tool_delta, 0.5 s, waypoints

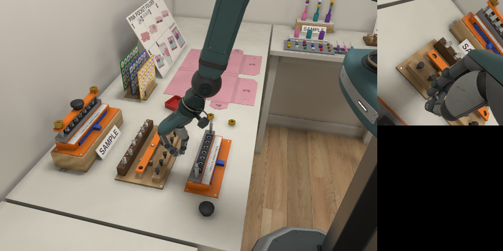R -35 601 671, 16 99 -2, -98 16 12, 4, tips 16 31 124, 24 50 125, 7 50 125. Base. Camera 1486, 0 60 80, 100 0 0

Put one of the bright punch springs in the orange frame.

R528443518516499493496t501508498i499498499m500496498 B500500500
